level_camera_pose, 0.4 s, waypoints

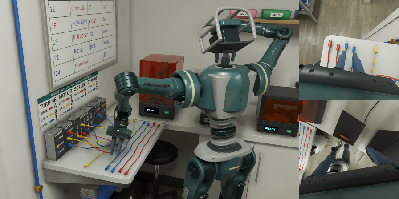R 461 346 1759, 0 100 0, 91 0 42, 110. L -154 697 1235, -19 86 -47, -93 0 37, 22. Base. Camera 773, 1 33 95, 100 -2 0
R615586690500600500591500542110 L461674559481586453407500537022 B500500500

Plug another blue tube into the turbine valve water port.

L461684550486587452404500529022
